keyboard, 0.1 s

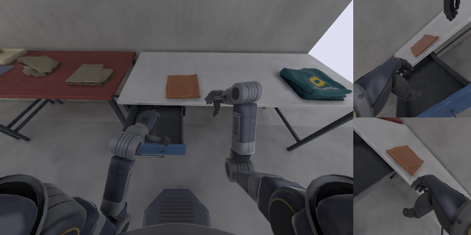R 179 441 410, -1 100 6, -18 -6 98, 66, tips 15 7 124, 21 87 125, 4 87 125, -12 88 121, -28 90 109. L -102 463 318, 4 94 34, -12 34 -93, 65, tips 15 -7 124, 21 -87 125, 4 -87 125, -13 -88 122, -27 -90 109. Base. Head 0 52. Camera 1363, 0 78 62, 100 0 0

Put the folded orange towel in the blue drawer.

L> d8 r3 w12 k2 e1 x1
